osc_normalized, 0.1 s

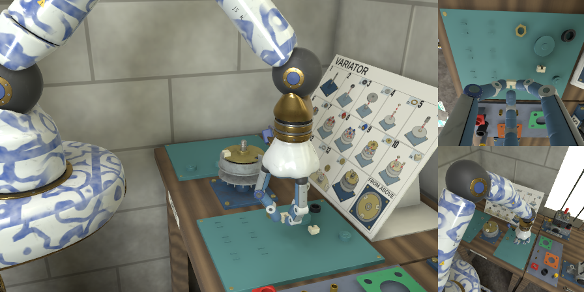R 490 -162 874, 0 0 -100, 88 -48 0, 13, tips 0 -17 146, 14 9 146, -9 5 144. Base. Camera 205 -702 1265, 26 88 -40, 96 -29 0

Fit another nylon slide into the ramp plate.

[0.015, 0.127, 0.048, 0.000, 0.003, 0.114, 1.00, 0.000, 0.000, 0.000, 0.000, 0.000, 0.000, 0.000, 0.000, 0.000, 0.000, 0.000, 0.000]
